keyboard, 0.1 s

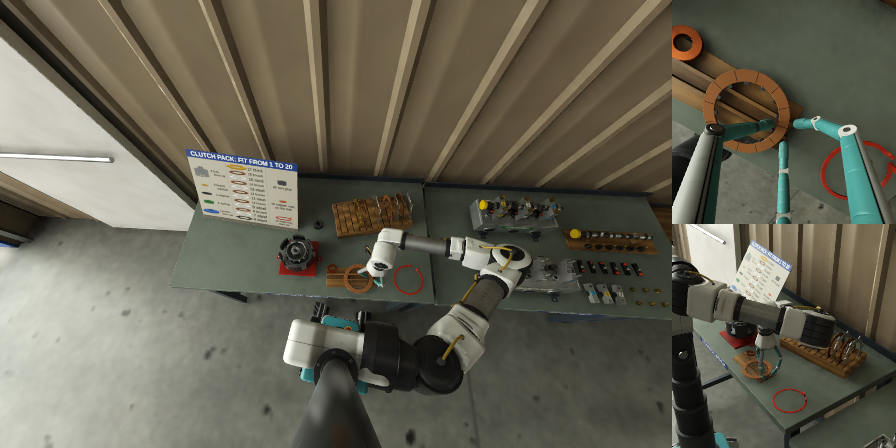R 159 1091 252, 0 100 0, 100 0 1, 34, tips 0 -23 199, 20 12 200, -21 12 199. Base. Camera 1116, 0 91 42, 100 0 0

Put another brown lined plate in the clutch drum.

> a4 r8 z4 thumb 0 -2 0 index 3 1 0 middle -2 2 0
